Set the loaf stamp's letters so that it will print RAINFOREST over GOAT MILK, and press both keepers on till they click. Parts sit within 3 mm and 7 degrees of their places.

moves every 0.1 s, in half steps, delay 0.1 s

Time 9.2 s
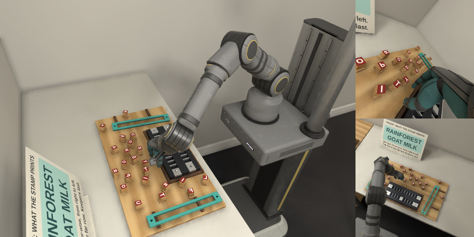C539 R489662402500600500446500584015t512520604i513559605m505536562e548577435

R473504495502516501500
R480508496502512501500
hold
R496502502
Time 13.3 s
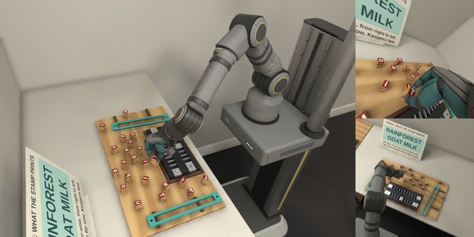C539 R490658402501600494411504545006t513525604i513550605m506538553e555565445

R558500516488396492500
R555502516489398491500
R545506513491414492500
R532508509493434496500
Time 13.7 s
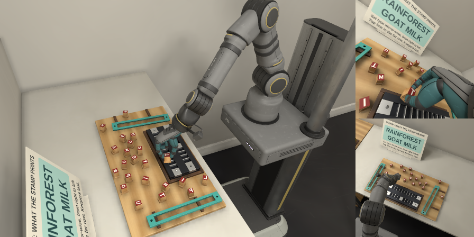C539 R501658404511599491402509483006t513525604i513550605m506538553e564557457

R517508505494460498500
hold
R500502500498492499500
hold
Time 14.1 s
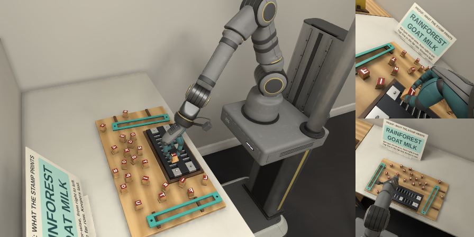C539 R504659405514599491409509460006t513525604i513550605m506538553e563558461

hold
hold
hold
R500500500e504498493
Re508496485
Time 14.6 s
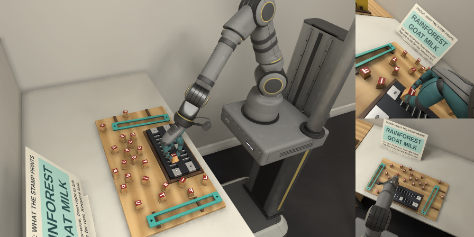C539 R504659405514599492409510460006t513525604i513550605m506538553e563558461

Re512496481
R499504502
R499514502
R499526502500502503500
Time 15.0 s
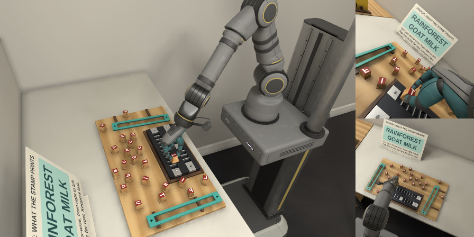C539 R504659405514599492409510460006t513525604i513550605m506538553e564557459

R500532500
R500530500
R500524500
R499516502
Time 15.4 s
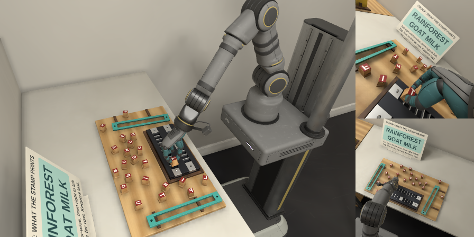C539 R504664405513599492408509461006t513525604i513550605m506538553e563558454

R496510502
R495510503502502501500
R499512502506502505500
R503510500508500512500
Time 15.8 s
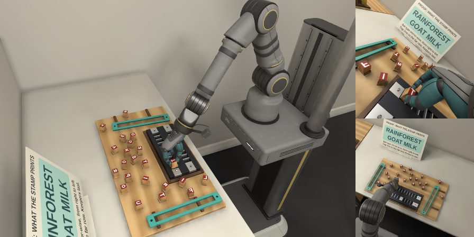C539 R504666405513599492408508461006t513525604i513550605m506538553e563559451

R507508495511500518500
R507504495513500522500e572512406
R505500494513500522500t501506499i501494498e567514421
Rt500499500i500499500e548512449
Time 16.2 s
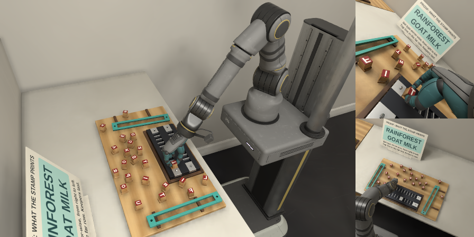C539 R505668405504600498408503461006t513525604i513550605m506538553e572560437

R498498499i500501500
Rt500498500i500501500
Rt500498500i500502500
Rt500498500i500503500
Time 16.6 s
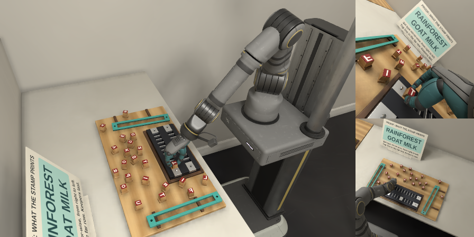C539 R505668404499600500408499461010t512523604i513552605m506538553e576561434

Rt500497500i500504500
Ri500505500m500499504
Rm500500505
Ri500503500m500500505
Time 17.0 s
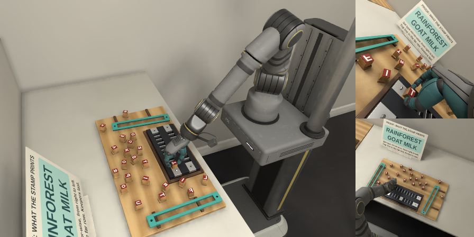C539 R505668404499600501408499461014t512520604i513556605m506538553e576561434

R499498502m500500505
Rm500499504
R499488502m500500502
R499472502m500500502
